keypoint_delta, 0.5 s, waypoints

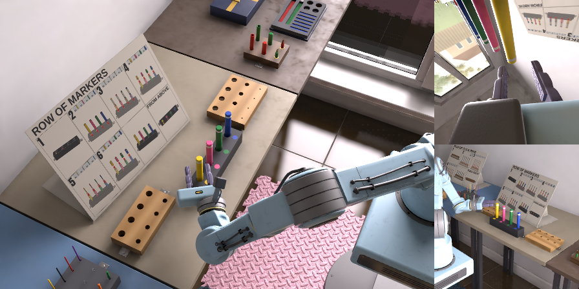R -24 1075 757, -16 -13 98, -99 0 -16, 37. Base. Camera 1207, 0 79 61, 100 0 0

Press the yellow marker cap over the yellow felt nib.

R505447465535500506467500496 B500500500
